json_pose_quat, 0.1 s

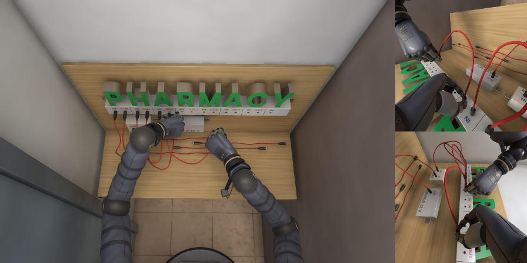R 602 -49 280, 81 -17 -55, 36 90 26, 1, tips 14 35 125, 17 57 126, 7 45 63, -10 43 56, -22 42 51. L 648 127 302, 80 19 -57, 5 92 38, 0, tips 14 -38 124, 18 -58 125, 7 -45 63, -10 -43 56, -22 -42 51. Base. Camera 190 21 1287, 39 1 -92, 2 -100 0
{"right": {"position": [0.602, -0.049, 0.280], "rotation": [0.471, 0.224, 0.853, 0.026], "gripper": 0.001, "thumb": [0.014, 0.035, 0.125], "index": [0.017, 0.057, 0.126], "middle": [0.007, 0.045, 0.063], "ring": [-0.010, 0.043, 0.056], "little": [-0.022, 0.042, 0.051]}, "left": {"position": [0.648, 0.127, 0.302], "rotation": [0.436, 0.111, 0.878, 0.164], "gripper": 0.000, "thumb": [0.014, -0.038, 0.124], "index": [0.018, -0.058, 0.125], "middle": [0.007, -0.045, 0.063], "ring": [-0.010, -0.043, 0.056], "little": [-0.022, -0.042, 0.051]}, "base": [0.000, 0.000, 0.000]}

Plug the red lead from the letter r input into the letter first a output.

{"right": {"position": [0.603, -0.050, 0.280], "gripper": 0.000, "thumb": [0.016, 0.046, 0.122], "index": [0.017, 0.047, 0.123]}, "left": {"position": [0.652, 0.127, 0.301], "thumb": [0.017, -0.060, 0.115], "index": [0.020, -0.037, 0.115], "ring": [-0.011, -0.043, 0.055]}}
